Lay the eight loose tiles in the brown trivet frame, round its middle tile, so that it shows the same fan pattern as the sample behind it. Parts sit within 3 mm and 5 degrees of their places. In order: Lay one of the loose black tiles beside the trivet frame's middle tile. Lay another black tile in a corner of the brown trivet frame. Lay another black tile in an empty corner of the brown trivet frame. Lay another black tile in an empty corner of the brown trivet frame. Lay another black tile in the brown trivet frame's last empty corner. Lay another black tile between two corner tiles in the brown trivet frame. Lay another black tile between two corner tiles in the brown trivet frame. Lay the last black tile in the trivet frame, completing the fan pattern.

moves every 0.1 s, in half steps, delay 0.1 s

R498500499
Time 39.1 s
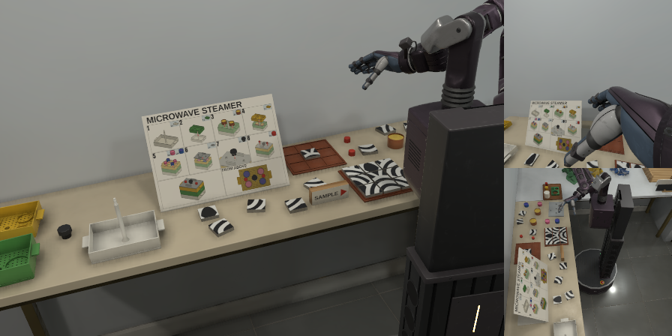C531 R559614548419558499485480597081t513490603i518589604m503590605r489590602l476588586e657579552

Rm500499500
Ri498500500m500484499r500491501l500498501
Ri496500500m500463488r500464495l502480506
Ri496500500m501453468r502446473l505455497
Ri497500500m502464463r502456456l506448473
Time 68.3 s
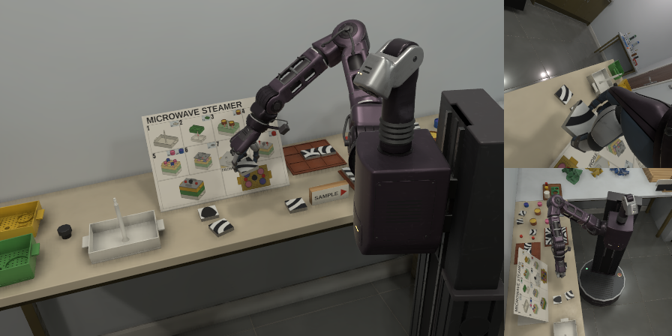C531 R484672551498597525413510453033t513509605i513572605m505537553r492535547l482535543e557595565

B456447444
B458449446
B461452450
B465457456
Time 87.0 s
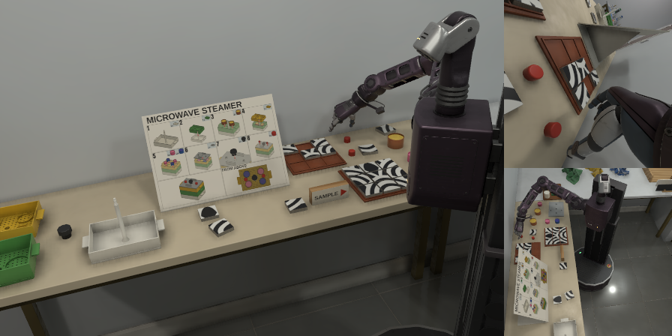C531 R568699650487591540405500468048t513498605i512580605m505536562r492534555l482533550e639627606

R628494545500486500500e553530474
R626498543500486500500e542542479
R619502540501488498500e532550483
R605506536501490498500
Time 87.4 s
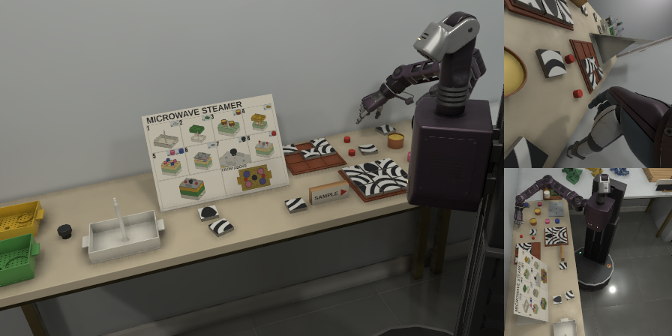C531 R594698659482590539409499459048t513498605i512580605m505536562r492534555l482533550e651632600

R581510528500492497500
R555512520500494497500
R527510510
hold
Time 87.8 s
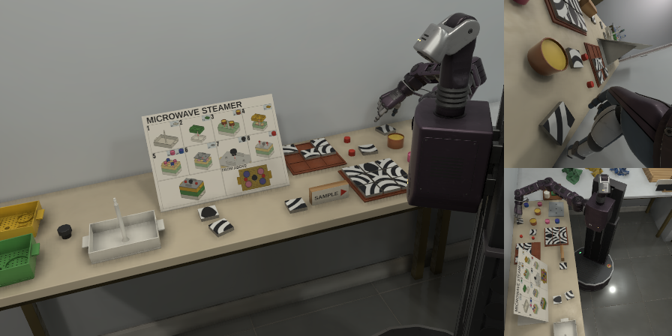C531 R609700665480590538411500454048t513498605i512580605m505536562r492534555l482533550e652638600

Re501526498
R497498498500500500500
hold
hold
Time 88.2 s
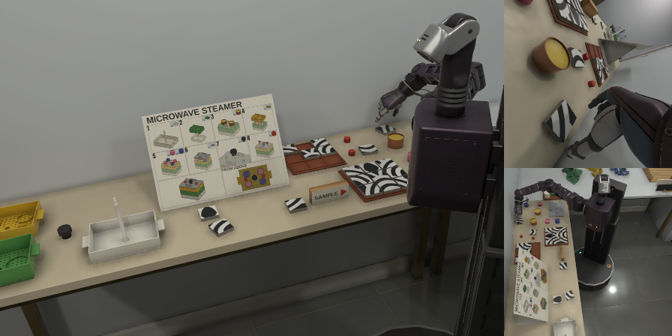C531 R610700665480590538411500454048t513498605i512580605m505536562r492534555l482533550e652642599

hold
hold
hold
R497498500
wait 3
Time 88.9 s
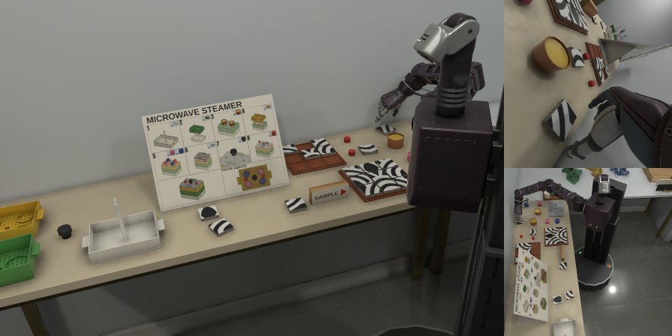C531 R610700665480590538411500454048t513498605i512580605m505536562r492534555l482533550e652642599

R497514493
R500528490
R500536490e498522499
R499538492e496524499
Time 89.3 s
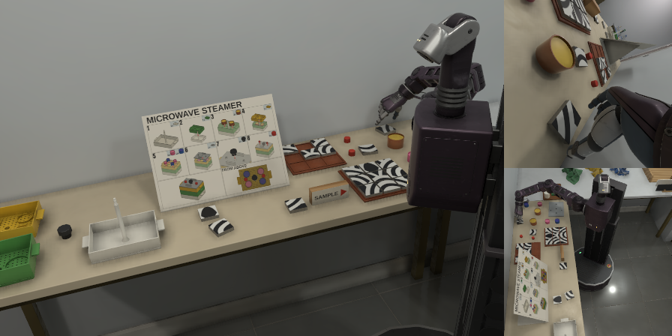C531 R610704664480590538411500454048t513498605i512580605m505536562r492534555l482533550e652642599

R499532494e493522503
R500526497t500505500i500496500e493518500
R498516499e492518504
R498510499i500495500e493514503
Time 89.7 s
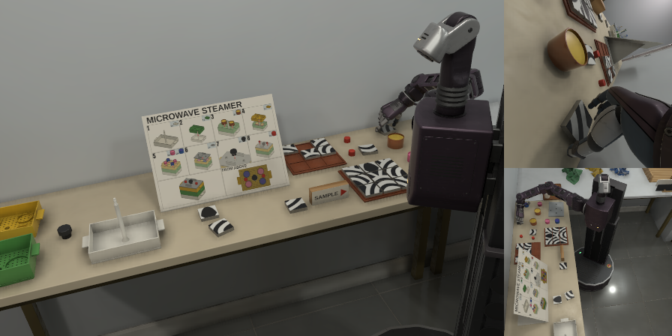C531 R610710664480590538411500454045t513500605i512578605m505536562r492534555l482533550e652647599

R498504496t500504500i500495500
Rt500504500i500495500
Ri500495500
Rt500503500i500495500
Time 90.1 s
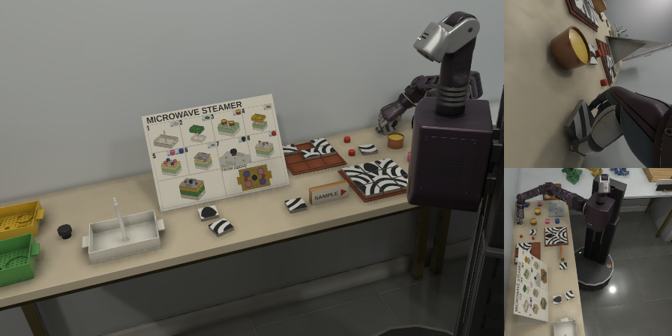C531 R610711664480590538411500454037t513505605i512572605m505536562r492534555l482533550e651648599

Rt500503500i500499500
Rt500502500i500497500
Rt500507500i501492500m500500498r500500498l500500499
Rt500511499i501487499m500500497l500500498
Rr500500497
R498496499t501513499i501487499m500500497l501500498
R497478498m500500497r500500498l501500498
R492462494r500500498
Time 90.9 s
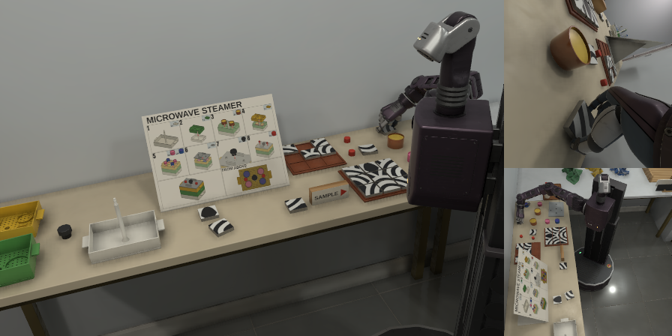C531 R610711664480590538411500454034t513507604i513569605m505536559r492534553l482533548e651648599

R467454477501502498500m500500497r500500498l500500498
R440456457503504500500
R411464439504506498500m500500497r500500498l500500498
R398472430506508499500
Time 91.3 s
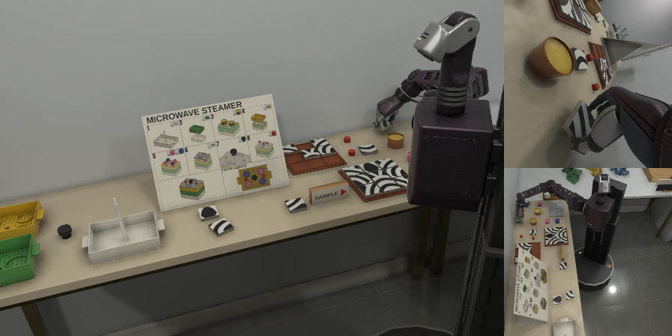C531 R604704660482590539410501456034t513507604i513569605m505537556r492533551l482533546e656644596

R387478424506508499500
R387480424506508499500m500501499r500501498l500501499
R385484423504508498500
R385488420503508500500
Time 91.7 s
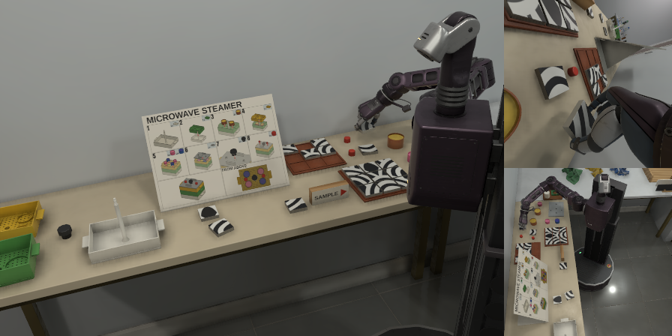C531 R583699646486589544408504461034t513507604i513569605m505537554r492533549l482533544e657637596

R385490420503508500500
R387494421504506498500
R387496424506508499500r499501499l500501499
R387498424506510499500
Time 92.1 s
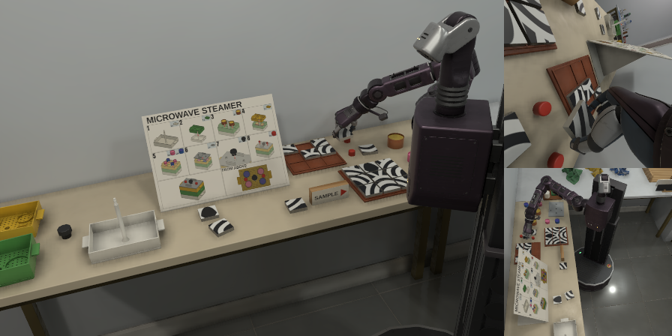C531 R560697630489588547406507466034t513507604i513569605m505537553r492534548l482534544e646632603

R386498426506510499500
R389502425506508499500
R397508431506508499500
R411516439503508500500
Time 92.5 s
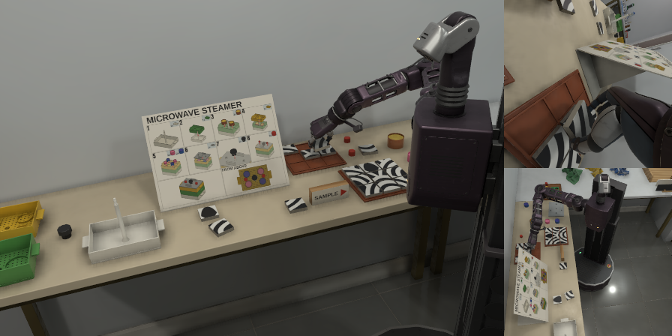C531 R538697615493586550405509471034t513507604i513569605m505537553r491535547l482535543e626640611

R435522454503506500500e417520507
R458524470e443514501
R480516483
hold
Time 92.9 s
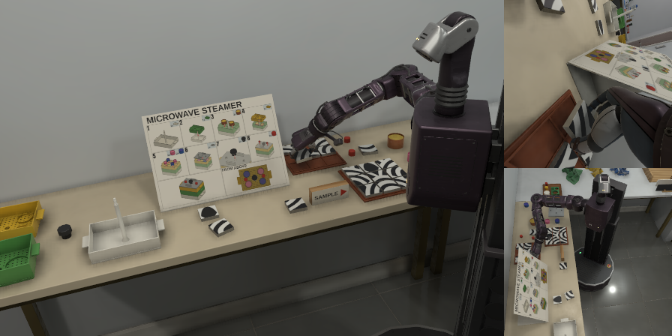C531 R523701606496585553404510476034t513507604i513569605m505537553r491535547l482535543e608645613

hold
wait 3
R501500498
hold
hold
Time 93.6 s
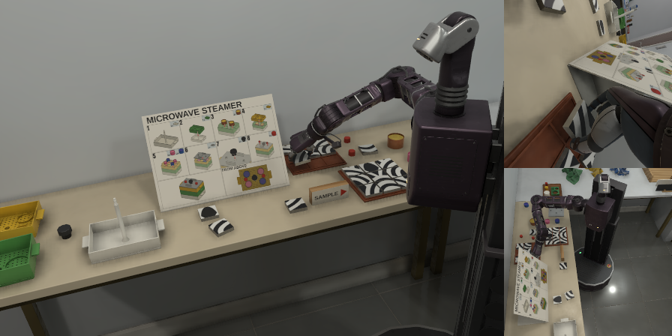C531 R523703605496585552404510475034t513507604i513569605m505537553r491535547l482535543e607646613

R501498498
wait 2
R498508499
R497518500500498500500
R497522500
R498518499
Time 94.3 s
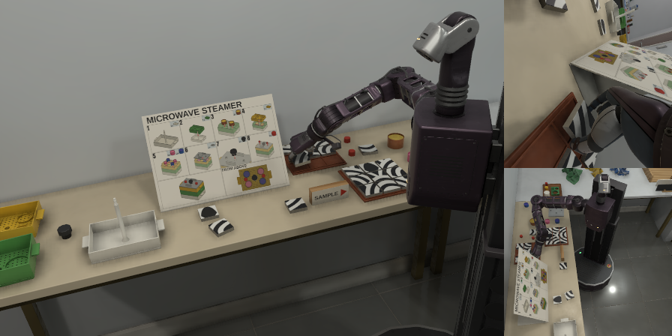C531 R523704605496585552404510475034t513507604i513569605m505537553r491535547l482535543e607647613

R501514498
R500510497
R497504493
R497502490498500503500
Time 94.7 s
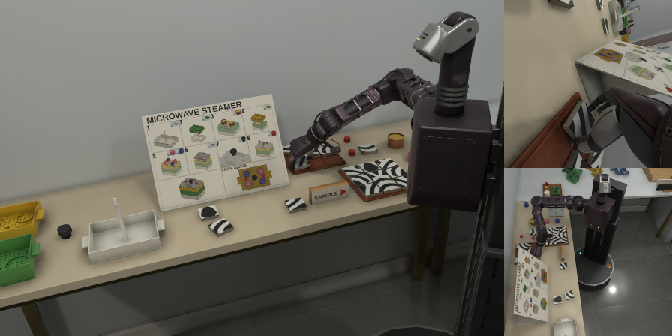C531 R523708606495585552404510475034t513507604i513569605m505537553r491535547l482535543e606648613

R501504496486502510500
R505506503475502514500t500510500i501491499r500501500
R505504503479500512500t500504500i500497500
R502500501t500499500i500501500r500499500
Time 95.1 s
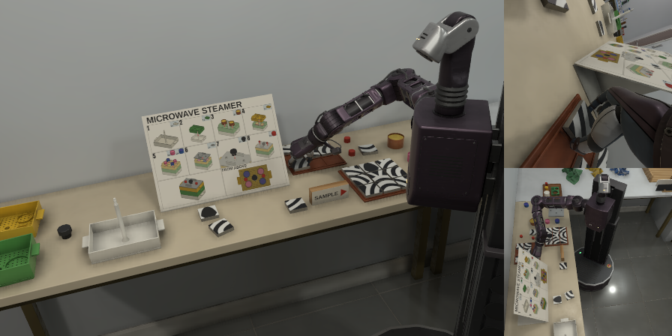C531 R522709605491589545403503475034t513506604i513569605m505537553r491535547l482535543e609648613

Rt500497500i500503500r500499500
Rt500495500i500505500
Rt500491500i500511500m500499504r500500503l500499503
R501500498t500493500i500508500m500500505r500499503
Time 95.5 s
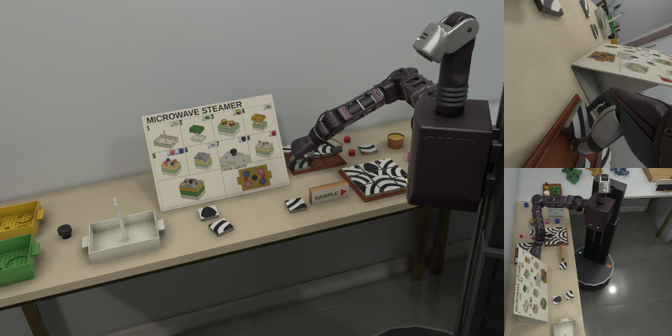C531 R522709605488590541403499475039t513504604i513573605m505537553r491535547l482535543e610648613

Rt500497500m500500505r500499506l501498505
Rm500500505l500500503
R500496497m500500504
R500492497m500500503r500500502l500500501
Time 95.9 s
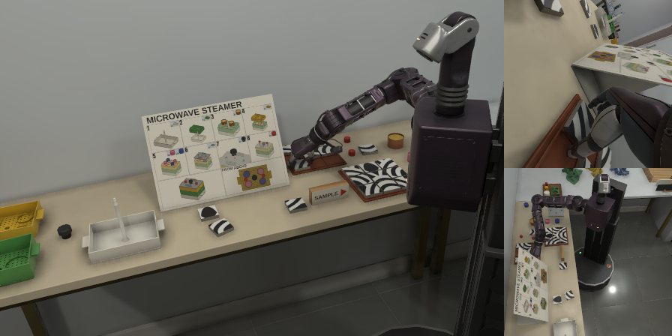C531 R523709605488590541403499475049t513497605i513580606m505537559r492533552l482533547e610648613

Rm500500502r500500502l500500501
R500496500
Rl500500501
hold
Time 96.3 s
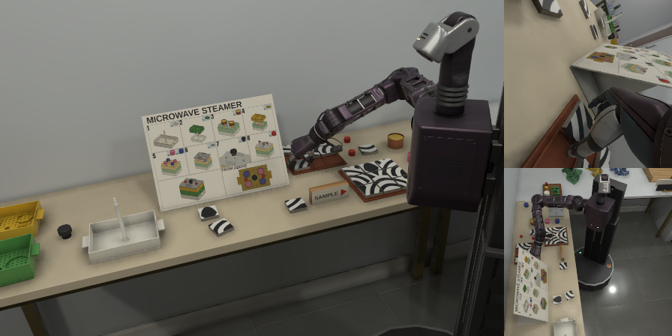C531 R523708605488590541403499475048t513498605i513580606m505537562r492533555l481534549e610647613

Rl501499501
R501488496
R505470493500502500500
R515460479497510498500
R531464456489522495500
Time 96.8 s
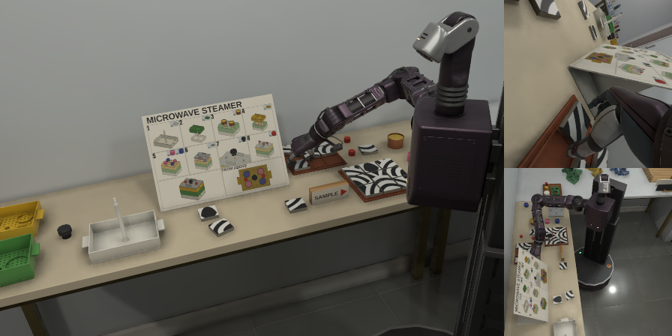C531 R523706605489590541403499475048t513498605i513580606m505537562r492533555l482533550e611647613

R541476436484532491500
R543484425482540487500
R536490425480546486500
R521492429480548486500
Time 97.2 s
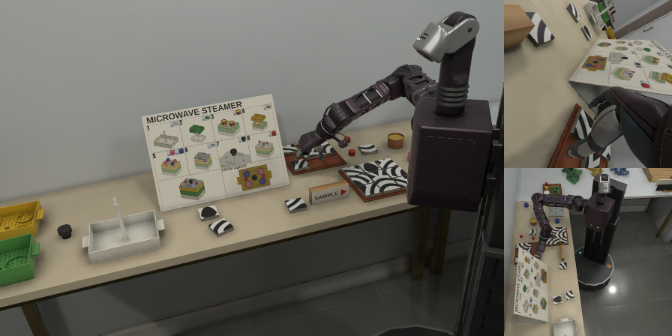C531 R531700594501594533400503495048t513498605i513580605m505537562r492533555l482533550e611646613

R507494439482544487500e435500498
R496494450487538488500e430470499
R490492463488534489500e425434495
R486488468490534490500
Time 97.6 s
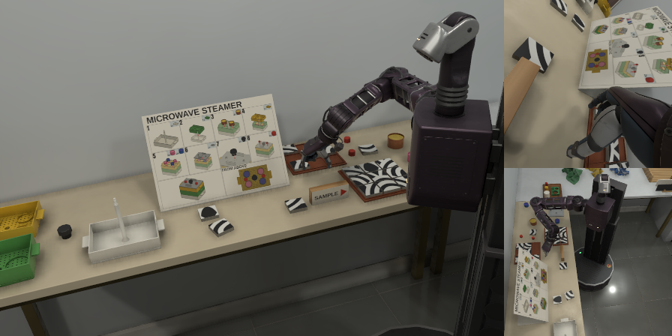C531 R534699581518597519404513524048t513498605i513580605m505537562r492533555l482533550e599645613

R482484467493536490500
R481482462495540489500e410406468
R479476458500544490500e403394450
R480474452504548491500e402400435
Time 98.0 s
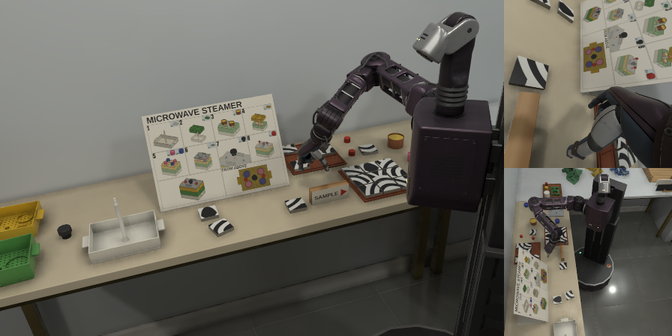C531 R531697574528596507414521546048t513498605i513580605m505537562r492533555l482533550e583630609

R484476450507550493500e409416425
R486480448512550497500e413426416
R481488444515550503500e414442404
R473498441519550508500e415456392
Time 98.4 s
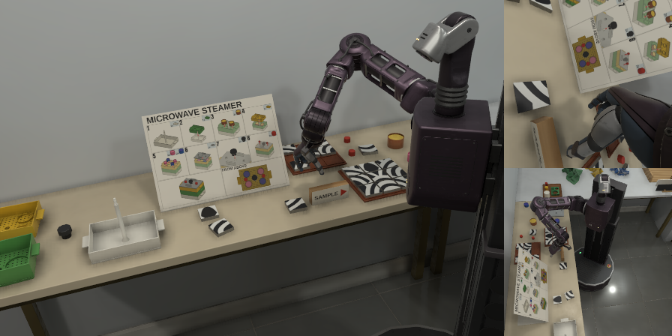C531 R528692565534594501436522574048t513498605i513580605m505537562r492533555l482533550e564612594

R466510441520550514500e420472389
R460522447518546516500e426488386
R460532459516538516500e440500398
R468538472510526514500e456514424
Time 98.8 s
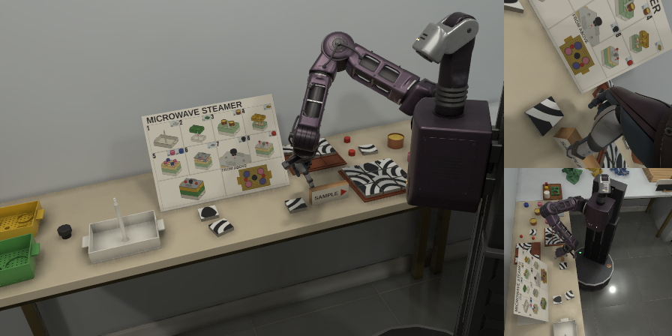C531 R521694554527596503464507593048t513498605i513580605m505537562r492533555l482533550e547605572

R482532484506514509500
hold
R501504498
hold
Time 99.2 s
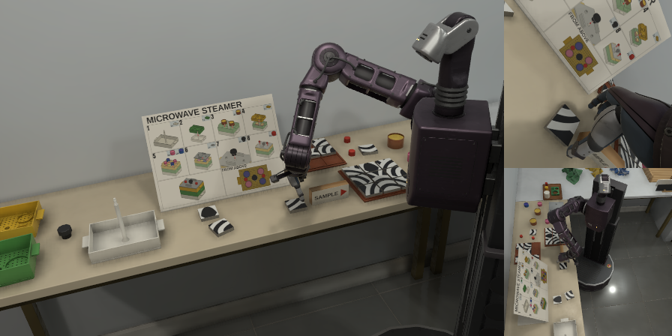C531 R516700550521598505476500597048t513498605i513580605m505537562r492533555l482533550e541608561

R501500498
R500502497
R497514498
R492526497
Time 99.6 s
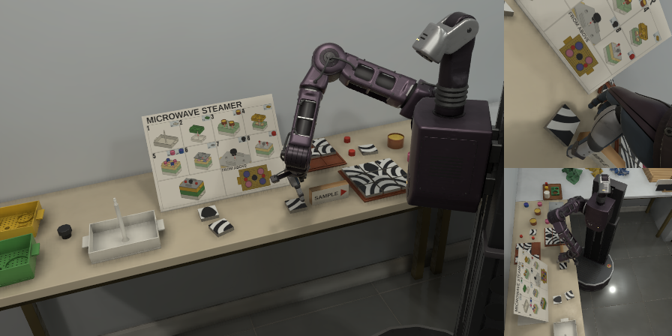C531 R516700550521598505476500597048t513498605i513580605m505537562r492533555l482533550e541608561

R492536497500502500500
R495540497
R500534497
R501526498t500505500i500496500
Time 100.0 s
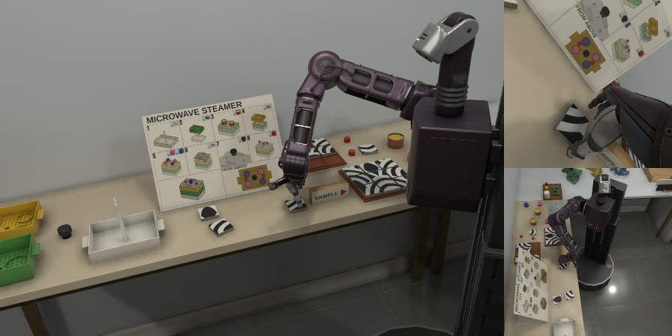C531 R515707550521598505477500597048t513498605i513580605m505537562r492533555l482533550e538614560

R501518498t500504501i500496501
R501512498t500504500i500497500
Rt500503500i500497500
Ri500499499
